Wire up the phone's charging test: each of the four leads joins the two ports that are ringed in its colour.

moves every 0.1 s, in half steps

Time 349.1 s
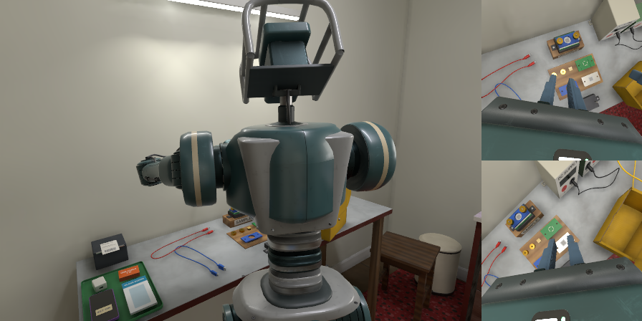C513 R534592544497588548600500505022e607551496 L488587531500586550600500501022e423550467

L481510500500510500500
L460524504500520500505
L437538506500530500500
L425548507500538500505
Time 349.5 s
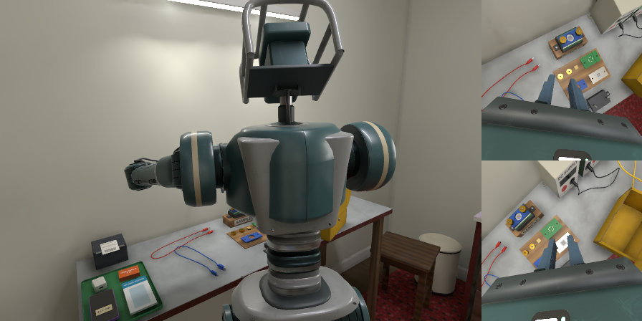C513 R534592544497588548600500505022e607551496 L478593532508587549599500483030e416551460

L419556513500542500500
L420564519500542500500
L425572526500540500500
L432576533500536500500
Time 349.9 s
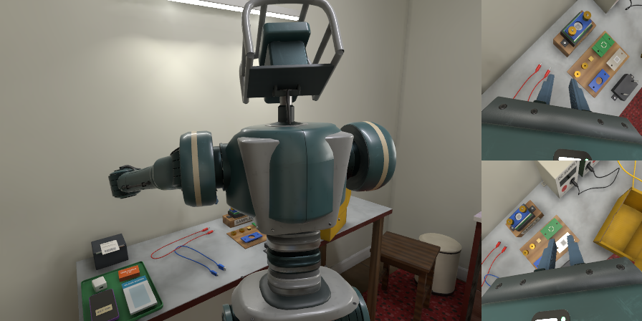C513 R534592544497588548600500505022e607551496 L461608536523587544589499455030e408553450

L443582542502532501500
L455586550502526501503
L462588554499524502500
L468588551499522502500
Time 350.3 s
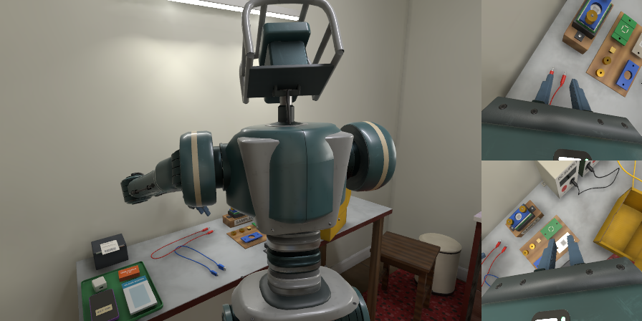C513 R534592544498588548600500505022e607551496 L450627548531587539579499438033e414560454

L480588537502518501500
L490582524502516501500
L495566511500512500500
L502544501500508500500
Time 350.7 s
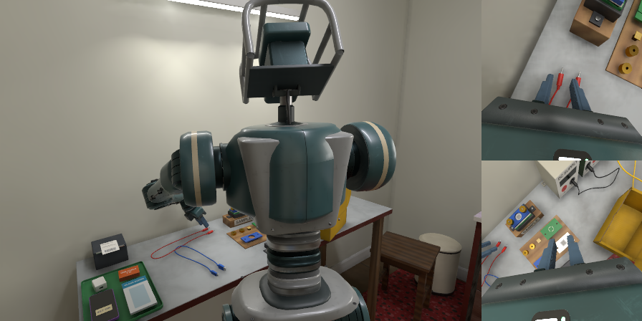C513 R534592544497588548600500505022e607551496 L448643552536586536572499430033e428568462

L501522498
hold
hold
L502500501
hold
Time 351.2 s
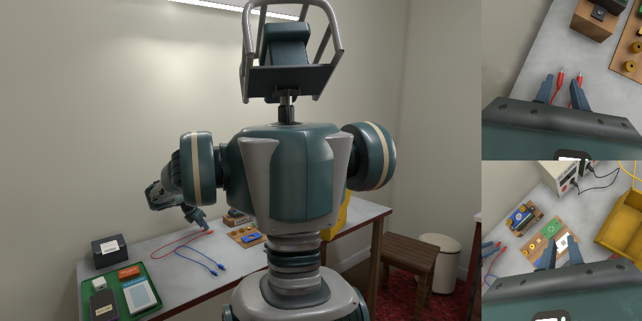C513 R534592544497588548600500505022e607551496 L448644552536586536571500430033e430570462

hold
hold
L500502500500500500494
L501506503
L500508504500498500493
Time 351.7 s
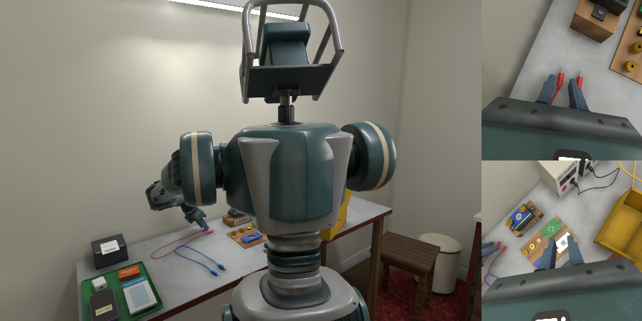C513 R534592544497588548600500505022e607551496 L448645552536586536571500430027e430570463

L499510502
L500510500
L500510500
L499510502
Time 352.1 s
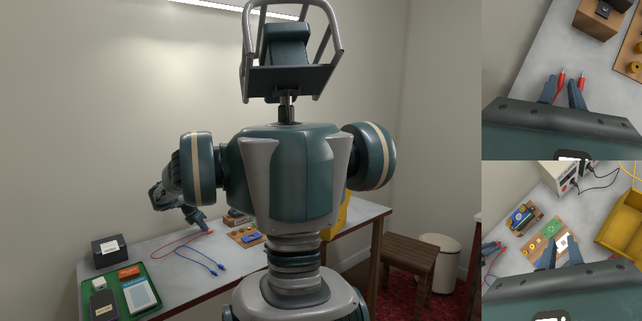C513 R534592544497588548600500505022e607551496 L448647552535586536572500430024e432571464

L500510500
L500510500
L500500500
hold
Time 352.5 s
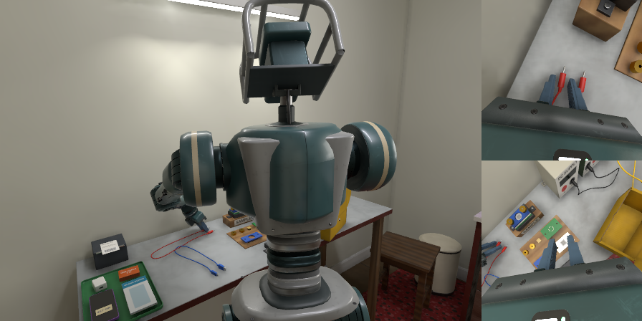C513 R534592544497588548600500505022e607551496 L448648552535586536572500430024e433571464

hold
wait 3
L502500501
L502498501500500500476
hold
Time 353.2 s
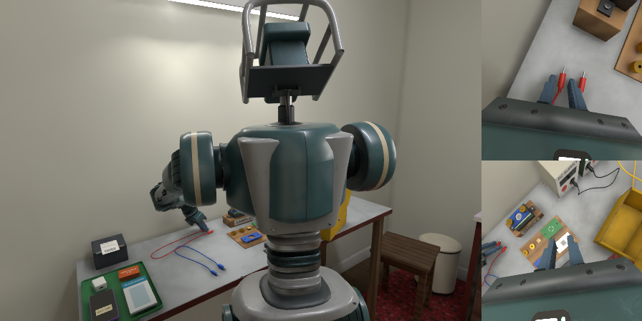C513 R534592544497588548600500505022e607551496 L448648553535586536572500430024e433571464

hold
hold
hold
hold
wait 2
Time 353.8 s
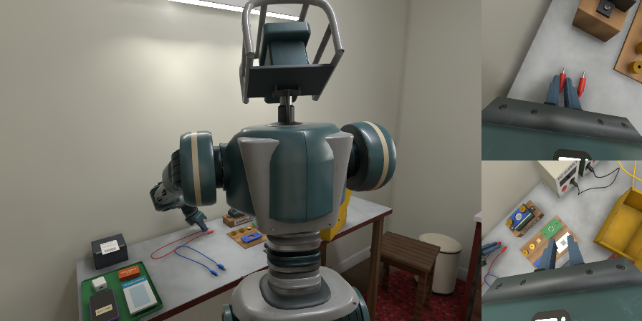C513 R534592544497588548600500505022e607551496 L448648553535586536572500430010e433571464

L498480496
L495456492500498500500
L492430486502496501500
L490416478501496498500
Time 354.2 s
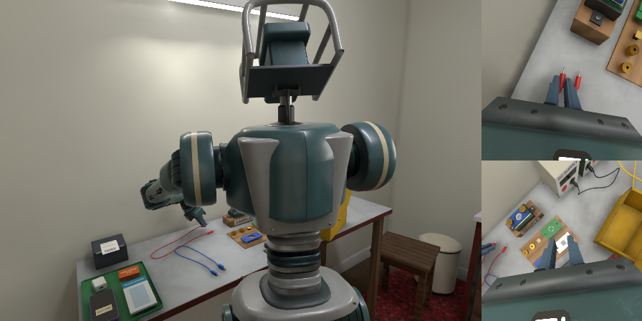C513 R534592544497588548600500505022e607551496 L447639551534586537573501432010e424567460

L485410467502492497500
L480410460503490495500
L476414452505488496500
L473416448505486496500
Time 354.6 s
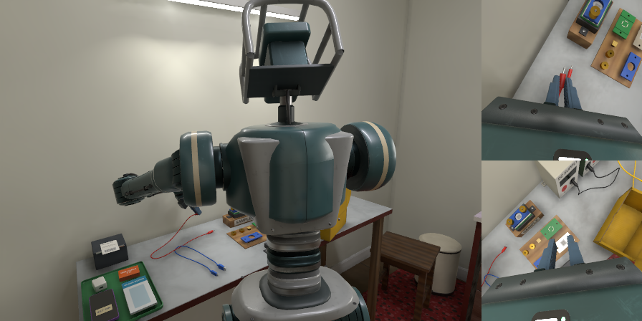C513 R534592544497588548600500505022e607551496 L443619542533585542578501437010e409558448

L473418445503484495500
L470418446503484495500
L472416447505484496500
L475414449507484497500
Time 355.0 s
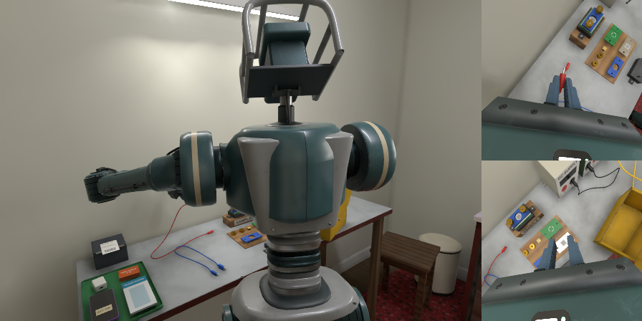C513 R534592544497588548600500505022e607551496 L436601530529582549585500448010e398549432

L478414451505484496500
L481410455505484496500
L486408458507484497500
L488406462507484497500
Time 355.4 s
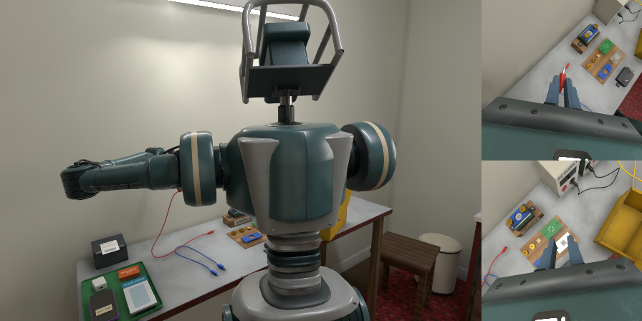C513 R534592544497588548600500505022e607551496 L432582520525579556591501459010e393541419

L492402464507484497500
L497404467507484497500
L499404471506482499500
L501400475506482499500
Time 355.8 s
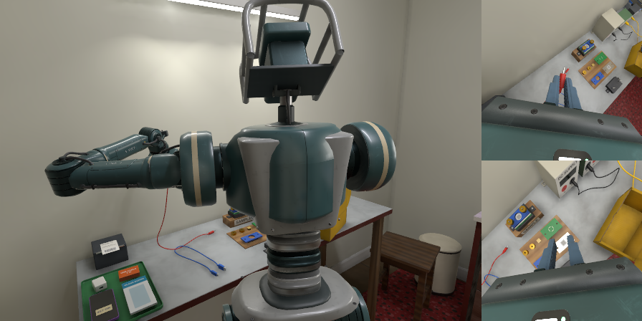C513 R534592544497588548600500505022e607551496 L431560512518575563596501472010e392535411

L505398477506484499500
L508402479506484499500
L509408482506484499500
L509418485506486499500e503484518
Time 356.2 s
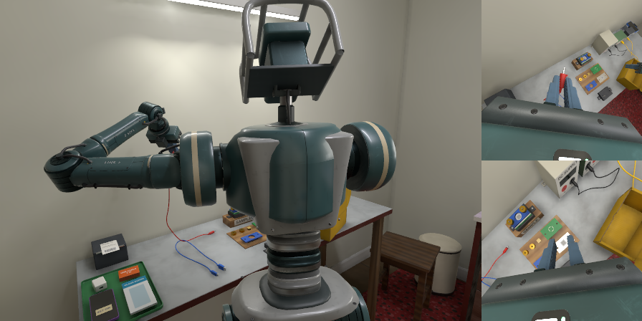C513 R534592544497588548600500505022e607551496 L433539507511572568599501484010e392532413

L507436488504490498500
L505458492503494499500
L502480497
hold
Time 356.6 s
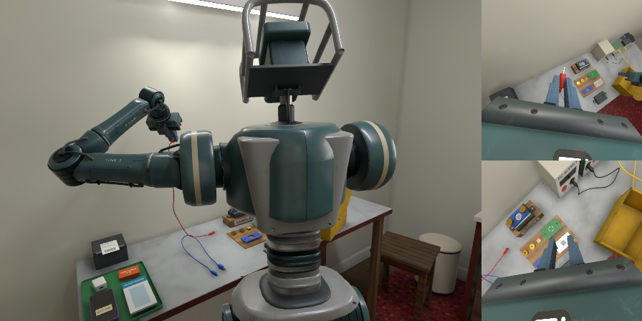C513 R534592544497588548600500505022e607551496 L434529505507571570599501489010e393530416

hold
hold
hold
hold
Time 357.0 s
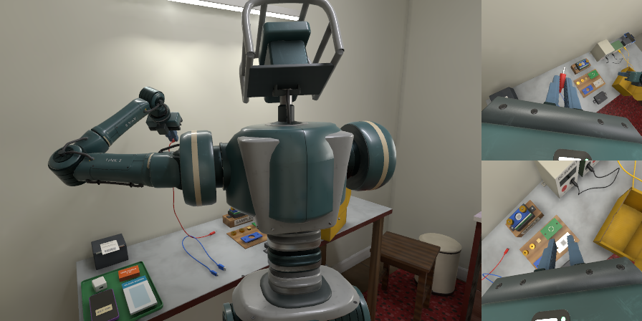C513 R534592544497588548600500505022e607551496 L434529505507571570599501489010e393530416

B500501503
B501503511
B501506524
B502509538
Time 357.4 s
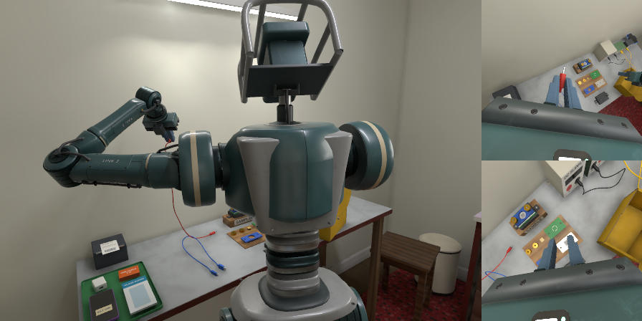C513 R528592545496588548600500509022e603551499 L430529502505571570600501493010e391530411

B502512549
B503515559
L498500499 B503517566
B503518572
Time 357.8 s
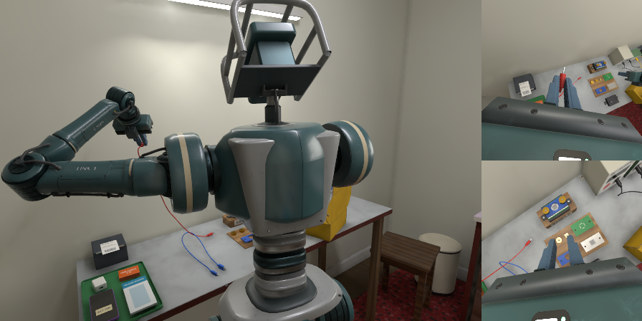C513 R497592542487588546597500526022e579551511 L407529483492571570599501510010e385530387

B503519574
B503519574
B503518570
B503516565
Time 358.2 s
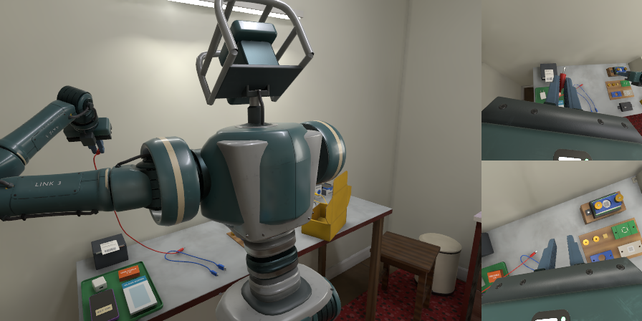C513 R459592531478588542588500547022e545551519 L384529454477571567595500532010e384530355

B503514557
B502512547
B501509537
B501506524
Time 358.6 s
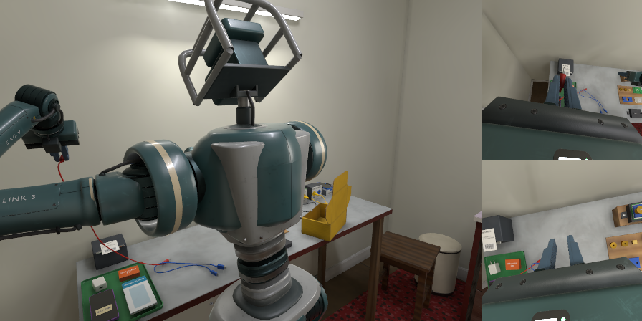C513 R435592519472588539580500559022e522551520 L373529432467571563589500546010e388530334

hold
hold
hold
hold
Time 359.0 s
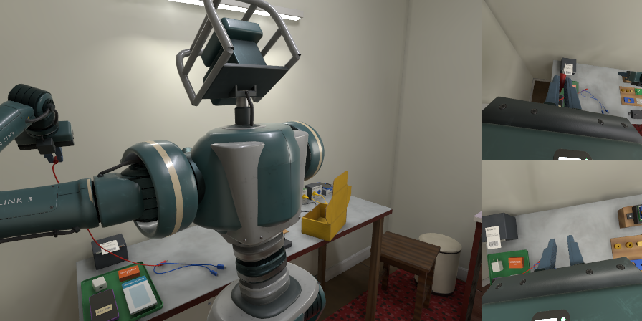C513 R433592518471588538579500561022e520551520 L372529430466571562588501547010e388530332

hold
hold
hold
hold
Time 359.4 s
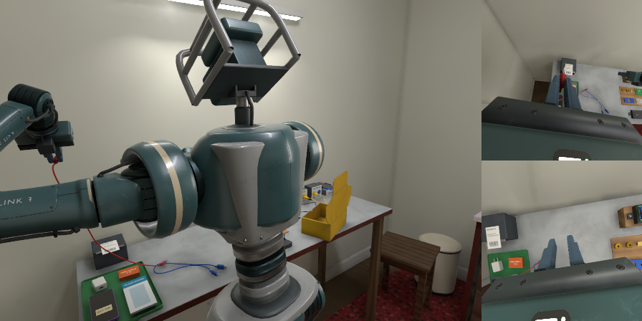C513 R433592518471588538579500561022e520551520 L372529429466571562588501547010e388530332

R497520482500488500500
R496542460500474500500
R496562441500460500500
R496578427500450500500
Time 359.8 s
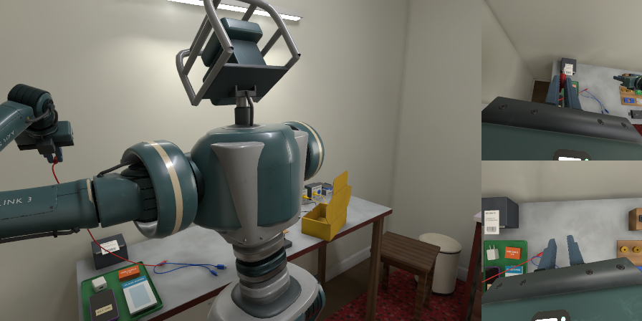C513 R432600510465588533567500574022e522555519 L372529429466571562588501547010e388530332

R495588417501446503500
R494590414501444503500
R493592413500442500500
R492590418500444500500e493532484
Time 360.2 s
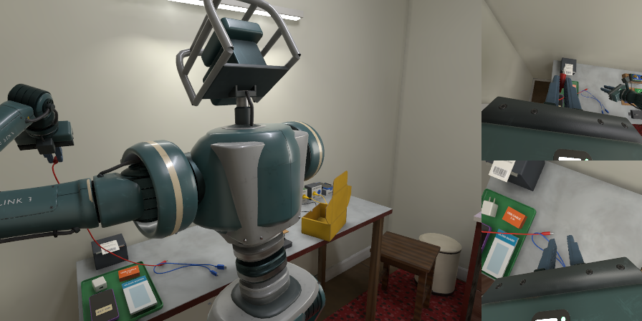C513 R430620492453587516531499595022e523564516 L372529429466571562588501547010e388530332

R488592436499452502500e487530483
R481592458499460502500e482528479
R482576479499474502500
R486550496500486500500
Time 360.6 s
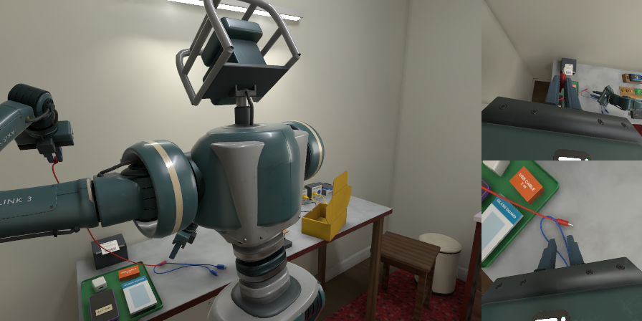C513 R427639482450587501502500600022e520570512 L372529429466571562588501547010e388530332

R493524500
hold
hold
hold
hold
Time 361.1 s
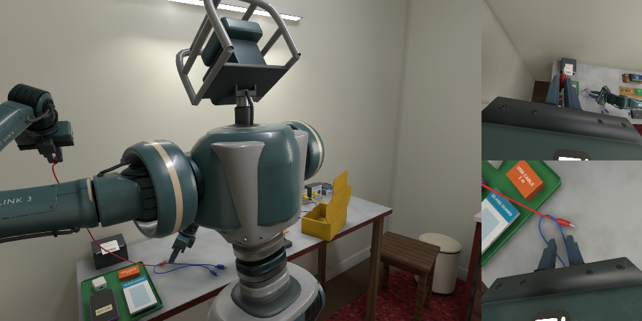C513 R426642482450587500499500600022e519571511 L372529429466571562588501547010e388530332

R498506503500494500500
R497510505500488500495
R496514502500486500500
R496516502500486500496
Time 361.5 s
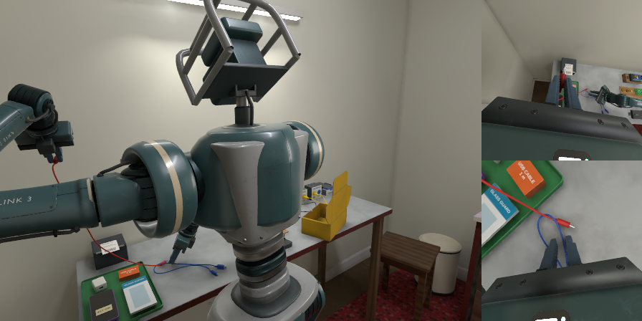C513 R425644483450587496492500600017e518571511 L372529429466571562588501547010e388530332

R499518502
R500518500
hold
R500502500500498500500
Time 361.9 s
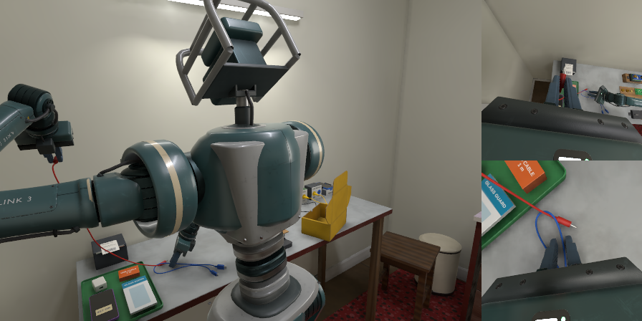C513 R425647482450587495489500599017e517571510 L372529429466571562588501547010e388530332

R501500503
R501500503500500500484
hold
hold
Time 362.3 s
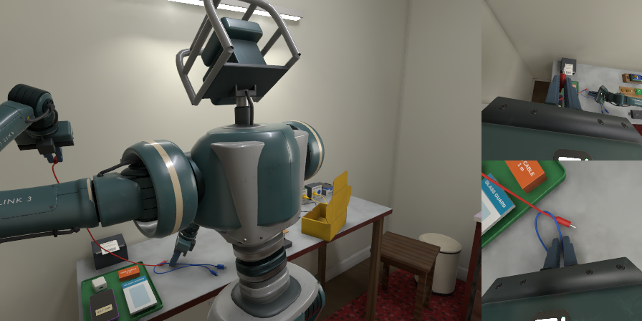C513 R425647483450587494488500599004e517571511 L372529429466571562588501547010e388530332

hold
R498496499
R494486499
R492480505500502500500
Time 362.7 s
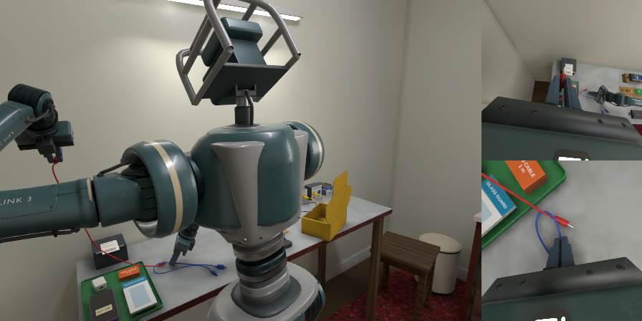C513 R424646483450587494488500599002e517571511 L372529429466571562588501547010e388530332

R499484516500504500500
R509492524500508500500
R514500527500510500500
R517506529500514500500
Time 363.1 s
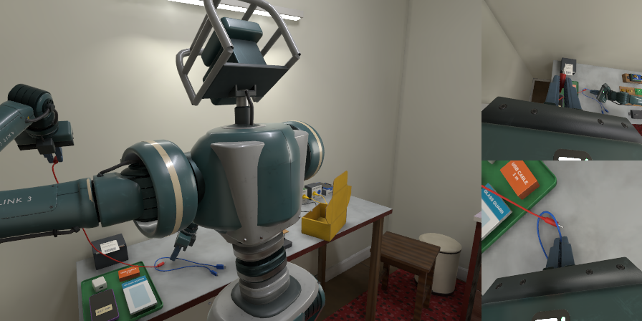C513 R426644487450587497493500600002e519570512 L372529429466571562588501547010e388530332

R521512534500520500500
R520514536500524500500e521506504
R522514537500528500500
R521508534500532500500
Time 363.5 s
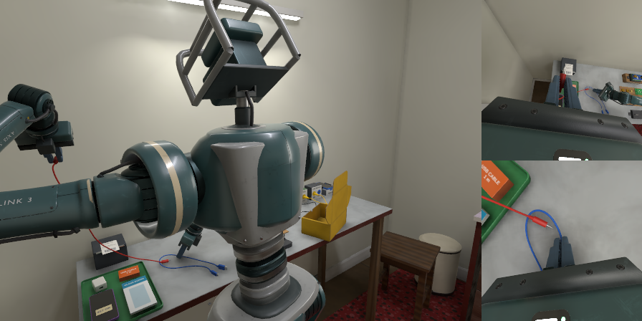C513 R430647495451587505511500599002e524571513 L372529429466571562588501547010e388530332

R520504532502534501500
R517502529502536501500
R515500528500536500500
R514500530500534500500
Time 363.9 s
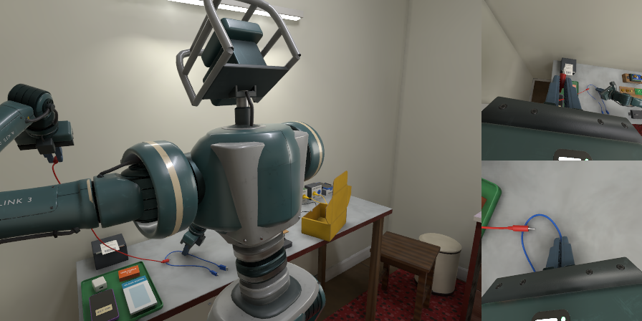C513 R434647502454587519537500593002e528575511 L372529429466571562588501547010e388530332

R514500530500532500500
R515502526500528500500
R512500519502522501500
R505500510502514501516
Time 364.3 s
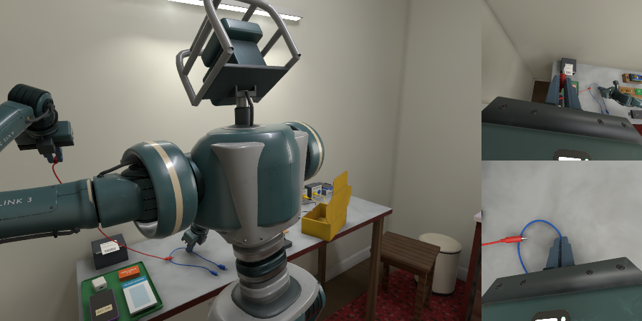C513 R437647507458586528556500583002e529577510 L372529429466571562588501547010e388530332

R502500504
hold
hold
hold
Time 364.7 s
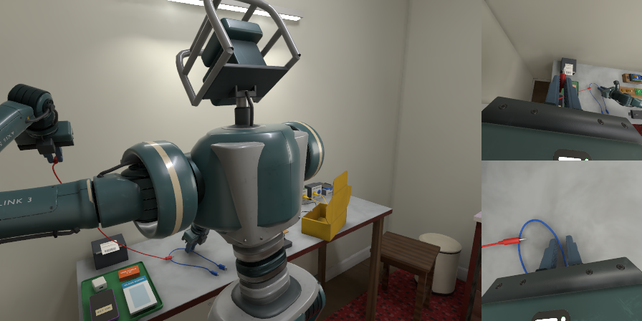C513 R438647508459586529558500582018e530577510 L372529429466571562588501547010e388530332

hold
hold
hold
hold
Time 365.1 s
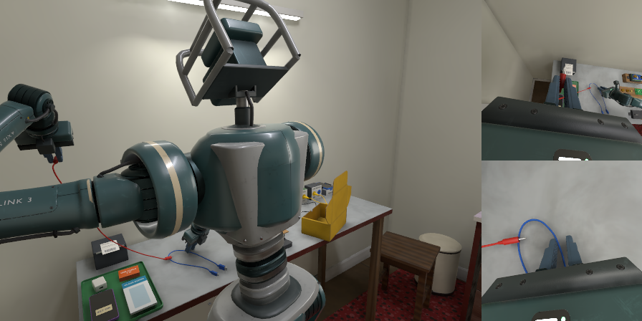C513 R438647508459586529558500582018e530577510 L372529429466571562588501547010e388530332

hold
R498474499498504499500e496484510 L507500485
R497448501498510499503 L513500468
R490438501498526496500 L516498458
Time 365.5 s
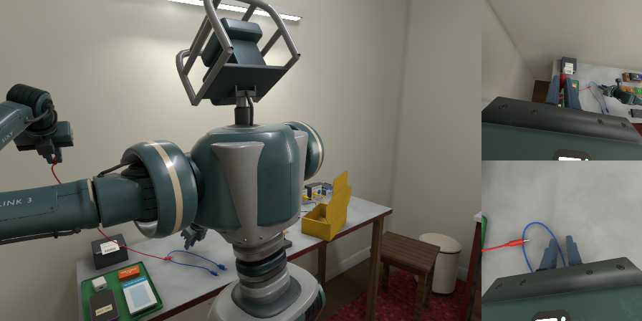C513 R437642508460587530560500580019e529575512 L373529426466571562588501547010e390530329

R482444498496542495506 L516502458
R475462499496550495500 L513522461495500497500
R474480500496554495503 L511544467492500495500
R471488498493556496500 L509564475488502493500
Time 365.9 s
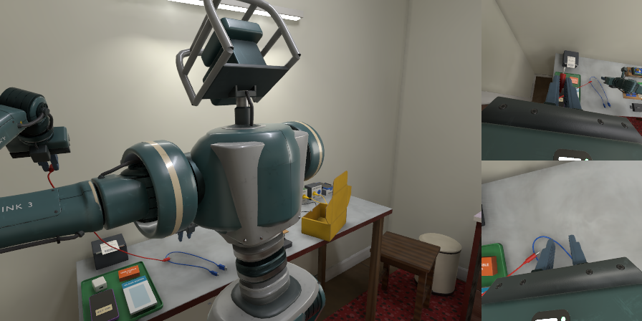C513 R433633508476589538584500554028e518575508 L376533418467573560588500547010e397530320

R470492495492554497503 L505578480485502493500
R471494489494554499500e431490471 L505584484484500492500
R472494480494554499500e428480472 L505584484485500491500
R468496468493556500500e428480465 L504580486486502492500
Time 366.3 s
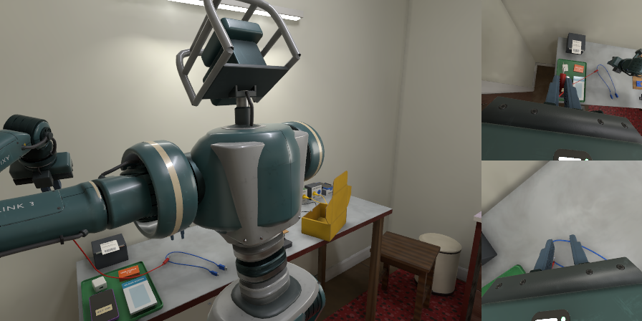C513 R426632505494592539599500514031e502574501 L378551414473581551588500547010e401530315

R466500456493556500500e428484453 L504574486485502493500
R462504436493554500500e428490439 L503558488489500495500
R463512423493554503503e431488433 L503540492493500496500
R469532432492552505500e442494431 L500520496
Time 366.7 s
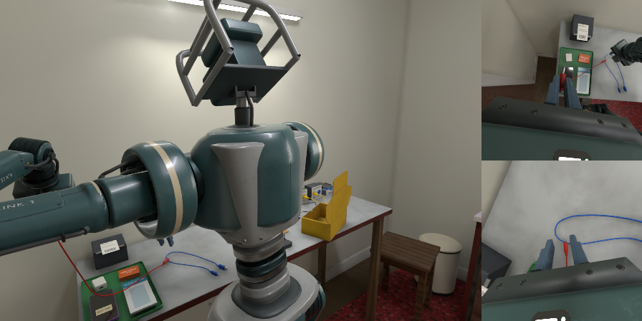C513 R419633491509594532596500473032e486571489 L378564411477586545589500546010e402530314

R476550452494544506500 L500506500498500499500
R490554475496532502500 L500500500
R498544492497520501500
R500526500499510502500 L500498500
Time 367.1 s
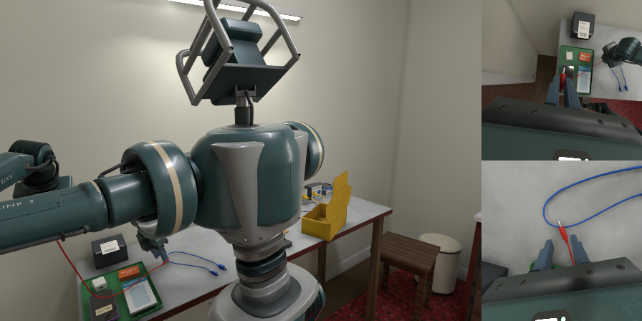C513 R416644484516595525586499449034e479572476 L378565411477587544589500546010e401530314

hold
hold
hold
hold
hold
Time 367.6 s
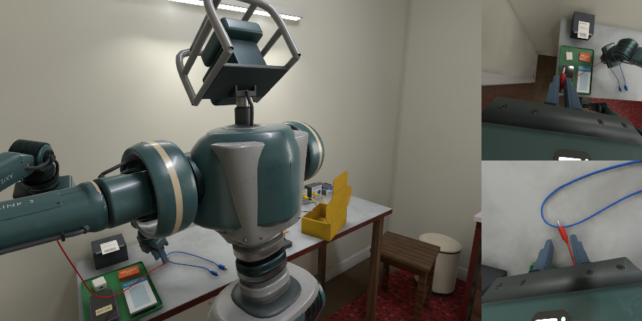C513 R416645485515596525585500448034e479572476 L378565411477587544589500546010e401530314

R502500501500498500496
R503502502500492500500
R505504503500484500495
R508506505498480499500
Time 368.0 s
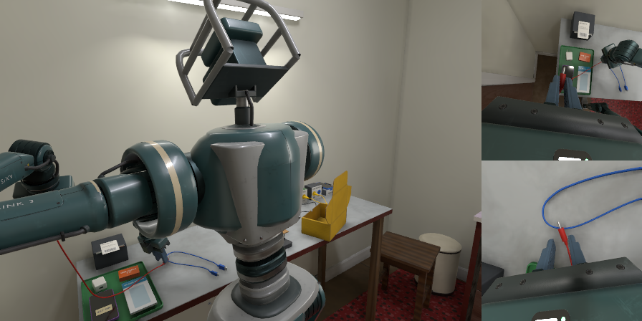C513 R416645485513596526589500455026e481573478 L378565411477587544589500546010e401530314

R510506504498480499500
R508506503500484500500
R506508501500486500500
R503510502
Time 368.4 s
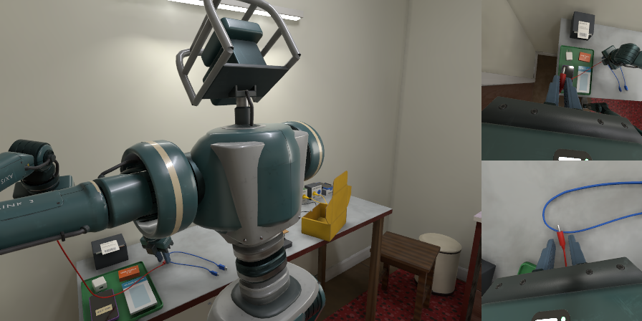C513 R418647486510596527594500466026e484575481 L378565411477587544589500546010e401530314

R502510501500498500497
R500510500
R500510500
R500510500
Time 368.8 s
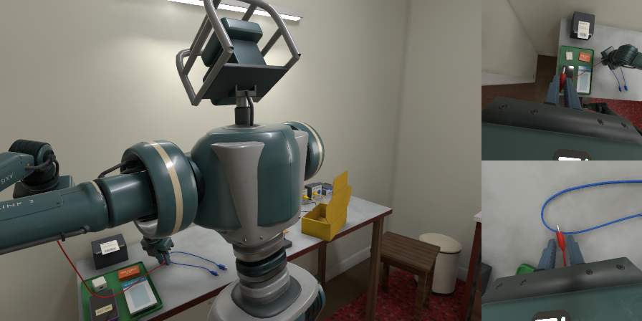C513 R418649486510596527594500466024e484575480 L378565411477587544589500546010e401530314

R500500500
hold
hold
hold
hold
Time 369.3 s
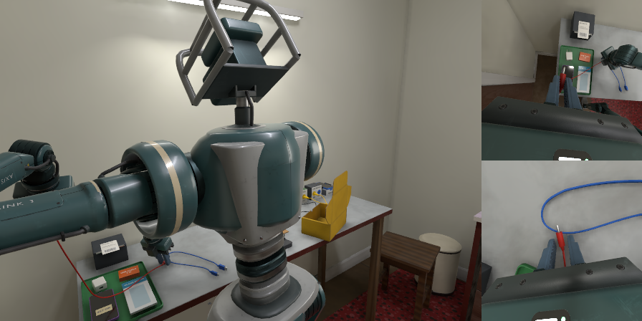C513 R418649486510596527594500466024e484575481 L378565411477587544589500546010e401530314

hold
R499500502500500500477
hold
hold
hold
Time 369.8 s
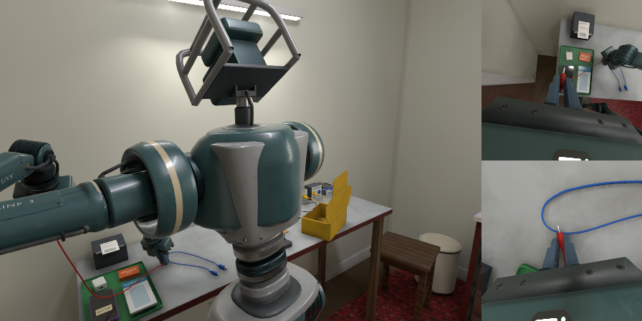C513 R418649486510596527594500466011e484575480 L378565411477587544589500546010e401530314

hold
hold
R501476498503496499500
R502450501504490498500
